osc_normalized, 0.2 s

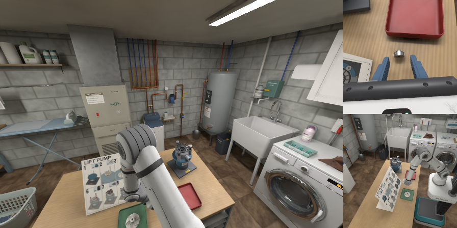R 442 44 43, 11 -64 -76, -98 -18 1, 44. Base. Camera 12 121 780, 87 -29 -39, -32 -95 0

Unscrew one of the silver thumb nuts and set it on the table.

[-0.003, -0.007, -0.005, 0.000, 0.000, 0.000, 0.20, 0.000, 0.000, 0.000]
